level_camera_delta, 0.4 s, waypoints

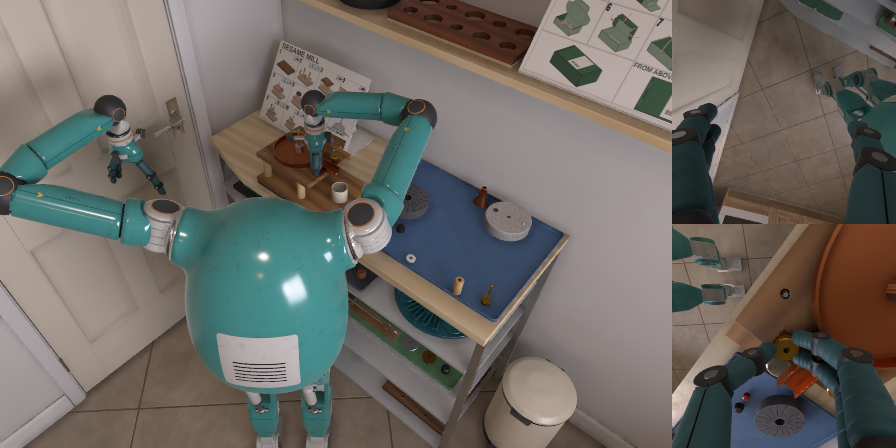R -62 1050 1229, 0 100 1, -5 -1 100, 15, tips 0 -16 145, 12 16 146, -12 16 146. L -539 958 1061, 1 100 0, 93 0 -37, 126, tips 0 75 145, 12 -74 147, -12 -74 147. Base. Camera 1198, 0 73 69, 100 0 0

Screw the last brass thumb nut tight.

R498501500499608501485t500525487i500479491m500481493 L500501500500499501500 B500500500
